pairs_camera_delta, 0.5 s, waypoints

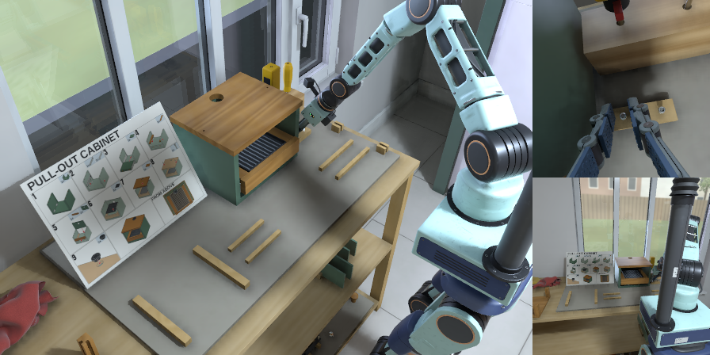R 90 -145 1714, -45 40 80, 58 -55 60, 22. Base. Camera 1119, 0 -73 -68

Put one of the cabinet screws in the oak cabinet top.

grip=-22 | base forward=-1 left=+0 turn_left=+0.0
